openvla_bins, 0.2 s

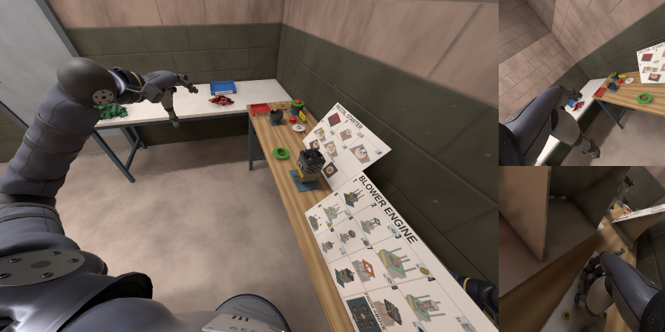R 564 400 586, -1 69 72, -48 -64 61, 0, tips 17 35 106, 19 56 108, 7 43 65, -10 41 58, -22 41 53. L -189 -175 484, 17 29 94, -32 92 -23, 96, tips 15 13 123, 24 -106 124, 6 -106 126, -10 -40 66, -22 -39 60. Base. Camera 1555, 0 -69 -72

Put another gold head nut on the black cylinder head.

128 122 122 128 128 128 1 128 128 128 128 128 128 128 129 127 128 129 127 128 129 127 128 128 128 128 128 128 255 128 128 128 128 128 128 128 128 128 128 128 128 128 128 128 128 128 128
